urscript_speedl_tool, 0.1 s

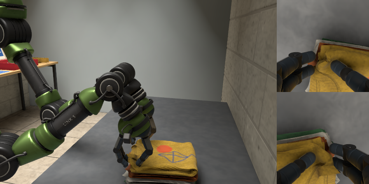R -14 374 611, -5 100 6, -99 -5 13, 20, tips 0 -19 145, 12 18 146, -12 17 146. L 5 375 750, -6 100 -5, 99 5 -10, 22, tips 0 20 145, 12 -19 146, -12 -19 146. Base. Camera 1268, 0 26 97, 100 -1 0

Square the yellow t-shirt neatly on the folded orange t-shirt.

speedl(in_tool([0.003, 0.013, -0.001, 0.00, 0.00, 0.00]), a=5) # right
rq_move(199) # right
set_thumb([0.000, -0.013, 0.000]) # right
set_index([0.000, 0.017, 0.000]) # right
set_middle([0.000, 0.015, -0.001]) # right
speedl(in_tool([-0.002, -0.012, 0.000, 0.00, 0.00, 0.00]), a=5) # left
rq_move(197) # left
set_thumb([0.000, 0.018, -0.001]) # left
set_index([0.000, -0.022, 0.000]) # left
set_middle([0.000, -0.012, -0.001]) # left
set_base([0.000, 0.000, 0.00])
